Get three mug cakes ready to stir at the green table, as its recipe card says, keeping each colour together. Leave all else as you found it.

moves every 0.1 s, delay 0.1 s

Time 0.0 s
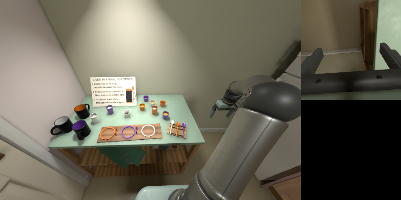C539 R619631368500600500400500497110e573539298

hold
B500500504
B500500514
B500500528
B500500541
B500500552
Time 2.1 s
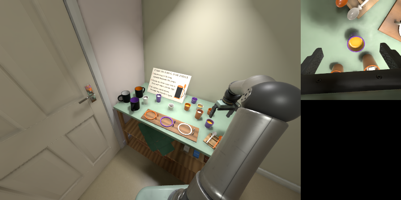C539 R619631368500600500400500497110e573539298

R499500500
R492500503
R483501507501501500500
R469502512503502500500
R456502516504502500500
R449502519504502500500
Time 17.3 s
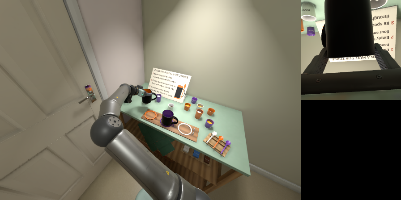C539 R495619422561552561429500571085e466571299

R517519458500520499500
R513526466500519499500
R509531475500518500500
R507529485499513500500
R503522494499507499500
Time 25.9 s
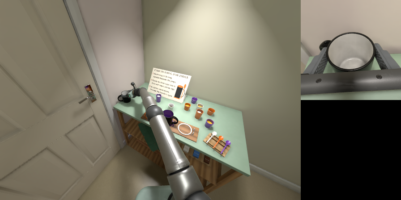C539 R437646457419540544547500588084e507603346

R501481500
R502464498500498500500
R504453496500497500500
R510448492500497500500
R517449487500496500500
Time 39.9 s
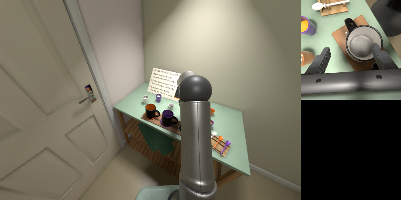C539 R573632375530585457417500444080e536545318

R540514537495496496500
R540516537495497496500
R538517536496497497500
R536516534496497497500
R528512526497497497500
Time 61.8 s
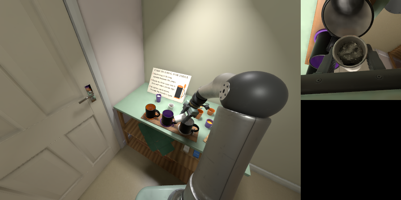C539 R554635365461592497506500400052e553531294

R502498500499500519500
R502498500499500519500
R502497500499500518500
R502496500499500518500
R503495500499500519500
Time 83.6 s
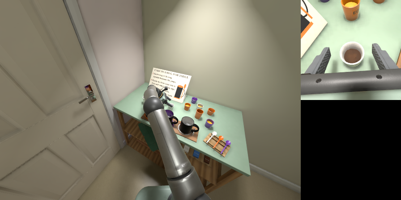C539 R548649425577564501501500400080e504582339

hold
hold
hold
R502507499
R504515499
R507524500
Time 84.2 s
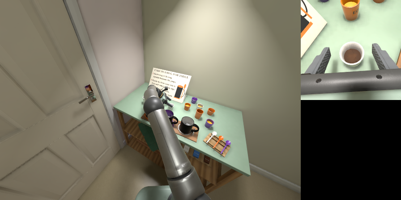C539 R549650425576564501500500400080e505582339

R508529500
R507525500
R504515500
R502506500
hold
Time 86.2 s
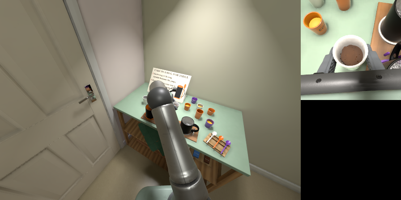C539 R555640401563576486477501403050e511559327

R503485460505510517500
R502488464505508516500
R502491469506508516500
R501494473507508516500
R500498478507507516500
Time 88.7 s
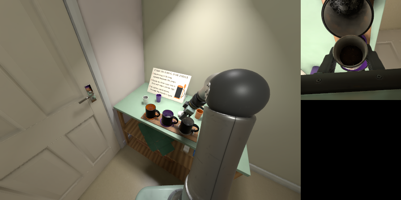C539 R556634372466592520450500413050e544530293

R502499499509500516500
R502498499510500516500
R502496499510500516500
R502495499509500517500
R502495499509500517500
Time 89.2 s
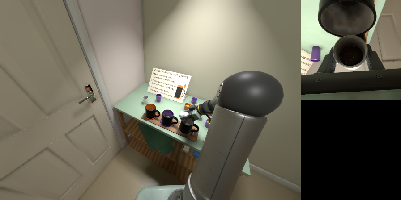C539 R557633372440572535450501413050e553532295

R503495498509500516500e516510513
R503495498510500516500
R503496498510500516500
R504497497509500516500
R504497498509499517500
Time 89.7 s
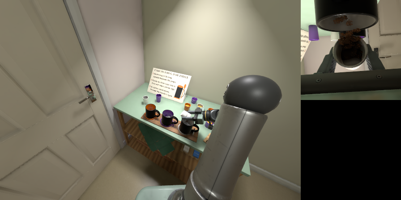C539 R558631371422543545450501413050e562537302

R504497498509499517500
R504497497509500516500
R504497497509500515500
R504498498507500512500
R503499499505500508500
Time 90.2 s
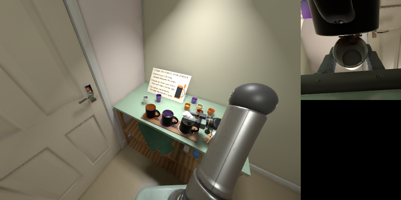C539 R561629370414509549450500413050e575547309

R501500499503500504500
R500500500501500502500
hold
hold
hold
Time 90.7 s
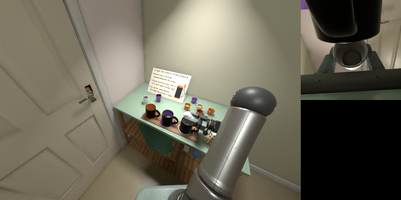C539 R561629369413500550450500413050e579550310

R499500500498500497500
R498500501496500494500
R496499501494500490500
R496499502492500486500
R496499503491500484500
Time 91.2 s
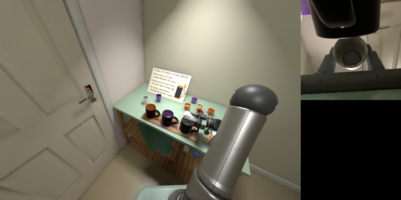C539 R560629370414510549450500413050e575547308

R496500503490500483500
R496500502490500483500
R496500502491500484500
R497501502491500484500
R497501502490500483500
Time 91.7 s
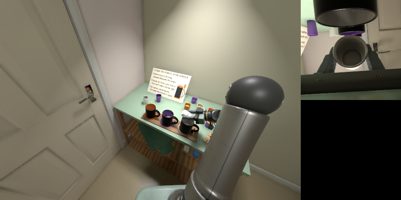C539 R558629371422544545450500413050e562536300

R497501502490500483500
R497502502491500483500
R497501504491500483500
R497499508491499484500
R497498514491496484500
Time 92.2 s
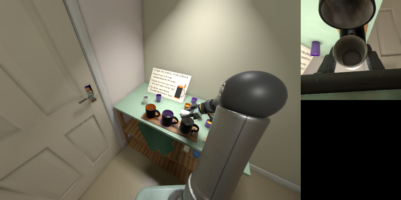C539 R557629372441574534450500413050e551531293

R497497519491494484500
R497499522491494484500
R497503522492494483500
R497507522493494483500
R497509522494494483500
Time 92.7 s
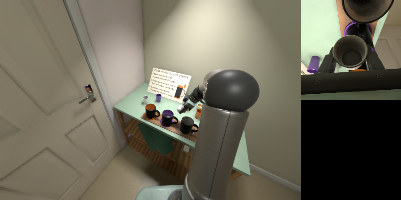C539 R555629383465593515459500409050e544533300

R498511522494494483500
R498513522494494483500e479517527
R498514522494494483500e477519527
R498514522495494483500e477520526
R499515521495494483500
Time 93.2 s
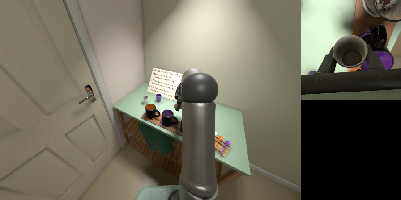C539 R554635395496600501470500405050e534541314

R499516521495494482500
R499516522496494482500
R499516522497494482500
R498517522497494482500
R498516522497494482500
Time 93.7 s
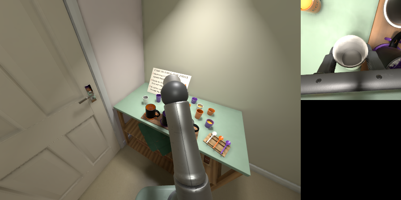C539 R553644407530595494481500402050e521555327

R499516522498494482500
R499516522498494482500
R499517521499494482500
R499518520499493482500
R499518517499493483500
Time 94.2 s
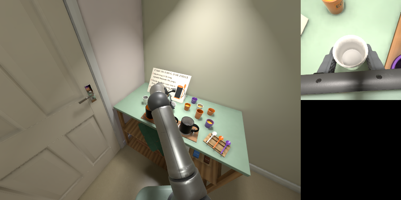C539 R552653419561579495492500400050e509575337

R499518514500495485500
R500516508500497491500
R501513502500499496500
R501507500
hold
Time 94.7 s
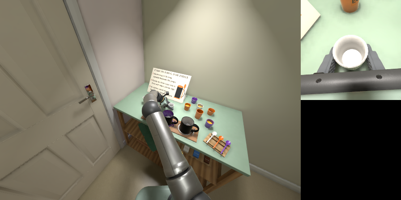C539 R552662425577564500500500400050e502590341

hold
hold
R500500499500500500524
hold
R500500500
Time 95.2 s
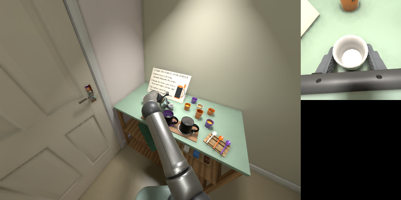C539 R552663425577564500500500400070e502590341

hold
R499496500
R496488500
R492476500500501503500
R489464499500503507500
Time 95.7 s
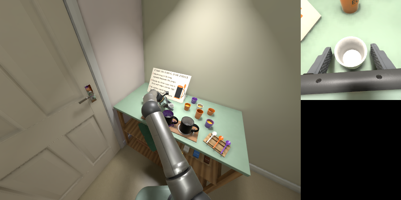C539 R551659425576565500500500400074e502589341

R493459498501506511506
R501462497501508515500e521477498
R510470496501509517500
R520479493502509517500
R529488491503509517500
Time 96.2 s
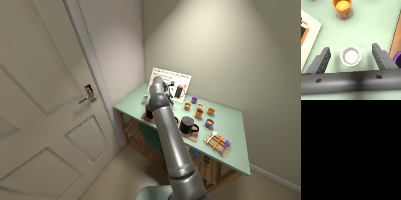C539 R551640423557582493487500401080e511576339

R534495491503509517500
R537499491503509517500
R540502489504510517500
R543503489505509517500
R543504490506509516500
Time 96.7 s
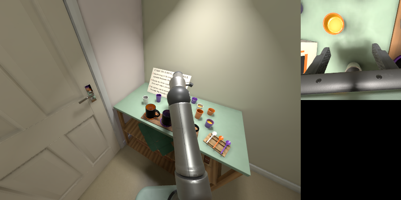C539 R571638418527596491469500405080e531566337

R543504490507509516500
R543503490507509516500
R544503490507509515500
R543503491508509515500
R544502491509509515500e540504492
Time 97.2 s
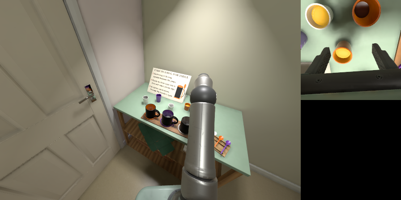C539 R595640412497600502454500411080e554563333

R545502491509509515500
R543503492509509515500
R544502492510509514500
R543503492511509513500
R541505493511509513500
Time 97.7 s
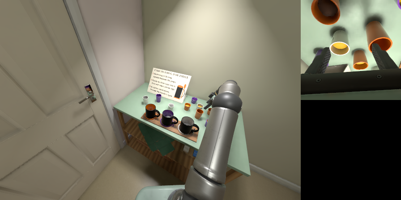C539 R620642408471593522439500421080e577568328

R537508494511509513500
R532512495511509512500
R524513496510508510500
R514513498507505507500
R505509500504503504500
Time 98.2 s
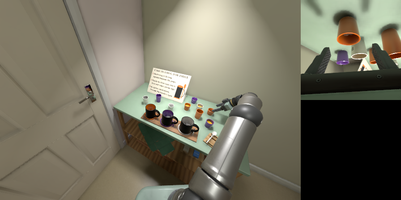C539 R637647405458579545427500431080e596577320

R501504501
R500501500
hold
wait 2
R497507503501500500500
R494516506
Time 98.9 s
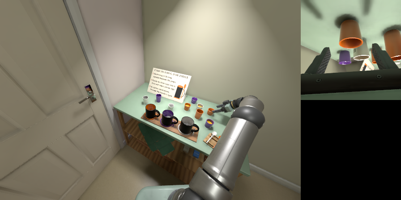C539 R638649405457577547426500433080e599579319

R490526510
R488531512
R491526510
R495515506
R498506502
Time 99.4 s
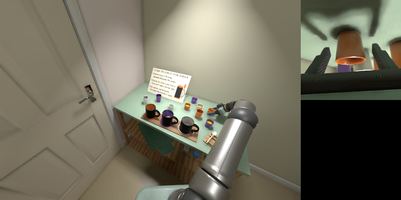C539 R633662410457576548426500433080e598584322

hold
hold
R501500500500500500460
R500500500500500500460
R500500500500500500460
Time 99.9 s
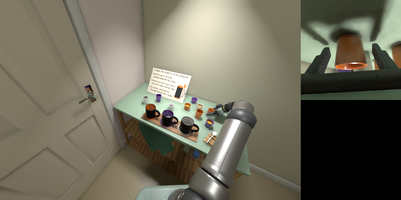C539 R632663411457576548426500433069e598585323

R500500500500500500490
R500498500500500500490
R500491500500499500490
R498482500499498500500
R491469499499495500500e491486501
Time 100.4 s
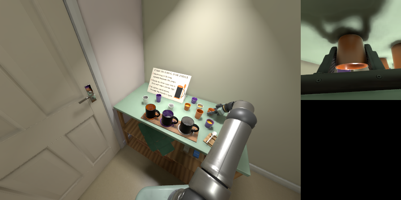C539 R632662411456576548426500432051e598584323

R482460499500491499500
R470461498499489498500
R460468497498489498500
R452474497498489498500
R449480496497490497500
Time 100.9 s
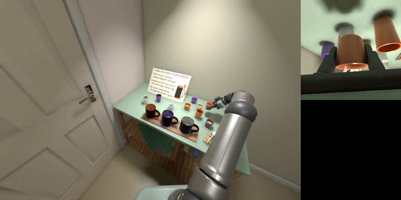C539 R620644410452578539438501422051e590572322

R448486497497490497500
R448489497497490496500
R448490496497491496500
R447489497497491495500e466479497
R448490497497491494500e466481498
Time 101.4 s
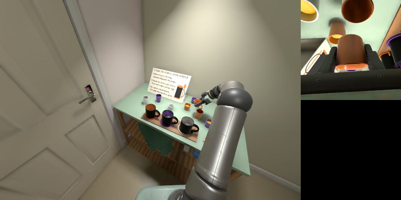C539 R591636408451583526453500412051e574557321

R448490497497491494500e468483496
R449489496497491493500
R448490497497491492500
R449490497497491492500
R450490497497491491500
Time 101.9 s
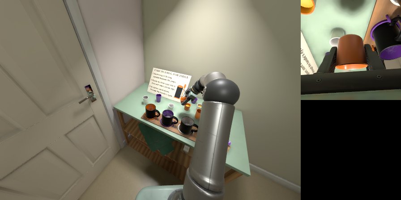C539 R562630406459590513469500405051e556547318

R449490497498490491500
R449490498498490490500
R450491498498491489500
R450493498498491488500
R453499497499490486500
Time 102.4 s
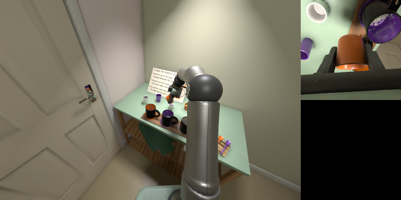C539 R534625404475597503487500401051e540543316

R458506498499490485500
R467515499500490485500e468506504
R478522500501491486500
R489523499500493490500
R497518500500496493500
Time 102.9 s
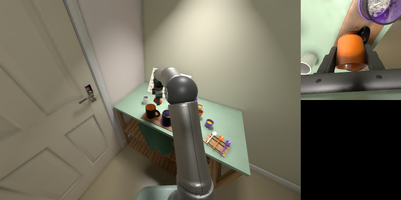C539 R514630403502600500505500400051e523545317

R500510500
hold
hold
hold
hold
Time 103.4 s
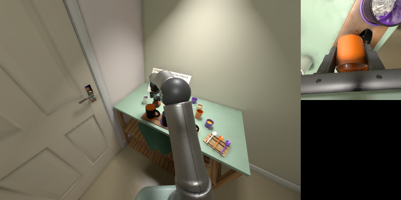C539 R513635403509600501509500400051e520547318

R500499500501499497500
R501499500501499493500
R501498500501500489500
R501498500501500485500
R500498500501500482500
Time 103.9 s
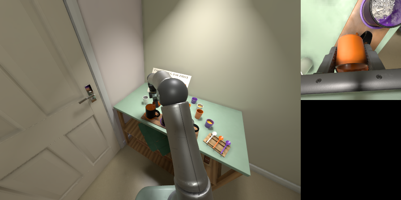C539 R513635403518598502509500400051e517547318

R501498500502500481500
R501499501502500481500
R500499500502500481500
R499500500502500481500
R499499500502500481500
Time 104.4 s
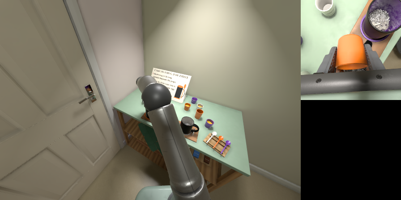C539 R514634403550586505509500400051e504552318

R498499500501500481500
R498499499501500481500
R498497499502500481500
R497495500502500481500
R496495500502500482500
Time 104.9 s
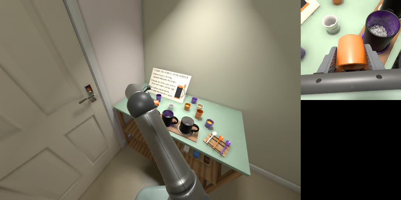C539 R513633403578563507509500400051e491562319

R497495500502500482500
R497495499501500481500e477525500
R496496499501500481500
R495496499502500481500
R496496500502500481500
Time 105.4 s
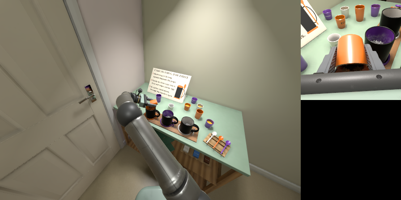C539 R511631403594532509510500400051e479574319

R495497500501500481500
R495497500502500481500
R494497499502500482500
R495498499501500483500
R496499500501500487500
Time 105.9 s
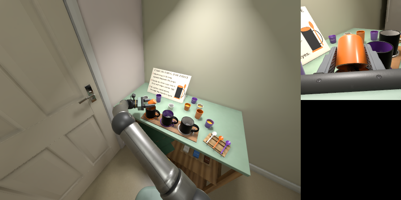C539 R508629403599496509509500400051e471589320

R498499500501500492500
R499499500
R500500500500500499500
hold
hold
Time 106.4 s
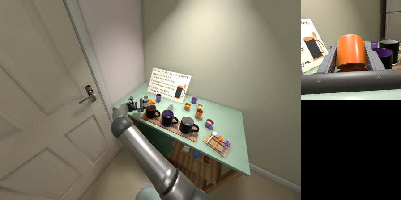C539 R507628403598483509510500400051e469596320

hold
R501500500500500503500
R502499500499500507500
R504499500499500512500
R505500500499500516500
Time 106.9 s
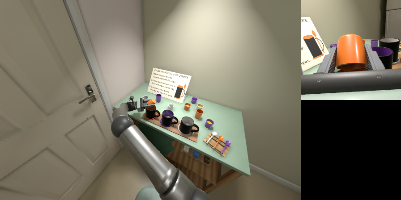C539 R507628403599487509509500400051e470593320

R506500500498500518500
R505500501498500520500
R505500501498500520500
R505500501498500519500
R504501500498500519500
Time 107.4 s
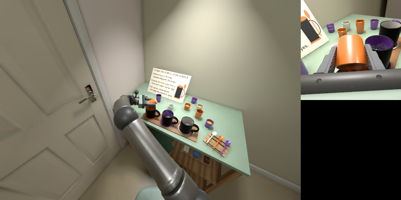C539 R510628403597521509509500400051e477578319

R505501500499500519500
R504501500499500519500
R505501500498500520500
R510501500498501519500
R519500500498503519500
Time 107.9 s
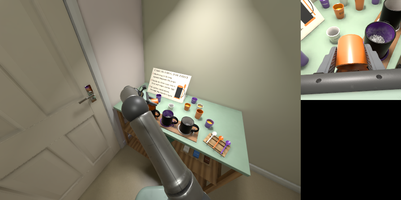C539 R513629403583555508510500400051e488563318

R532498501499506518500
R543496500500509517500
R548497500500510517500
R550498500500510517500
R551500500501510516500e536490504
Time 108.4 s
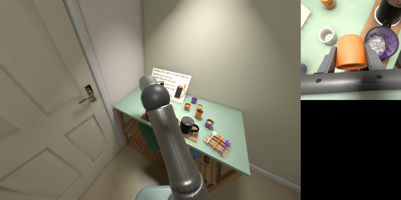C539 R531628403560580498497500400051e507552319

R551502501502510516500e535493504
R550504502503509516500e537496505
R551506502503509516500
R550507502504510516500
R550508502505510516500
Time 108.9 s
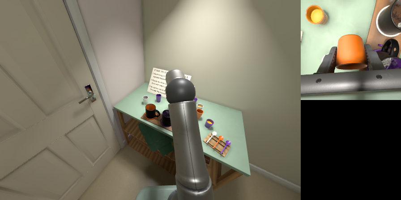C539 R559630404532595493479500402051e528549322

R550509502505510516500
R550509503506510515500
R551509503506510515500
R551508503507510515500
R550509504508510515500
